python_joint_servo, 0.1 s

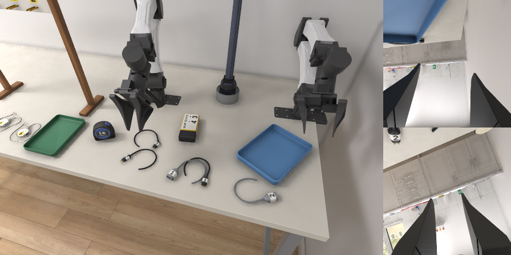R joints 12 -26 138 9 100 18, 397 -246 140, 85 0 -52, 10 98 17, 41. L joints -2 -64 156 29 82 -22, 280 302 113, 86 -10 -51, 26 93 26, 75. Camera 879 46 630, -71 -17 -68, -21 98 -2
right.servo_j([0.209, -0.445, 2.411, 0.162, 1.751, 0.308])
right.gripper.move(0.041)
left.servo_j([-0.040, -1.112, 2.715, 0.506, 1.434, -0.382])
left.gripper.move(0.075)

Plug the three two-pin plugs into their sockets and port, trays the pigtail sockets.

right.servo_j([0.389, -0.181, 2.184, 0.317, 1.961, 0.544])
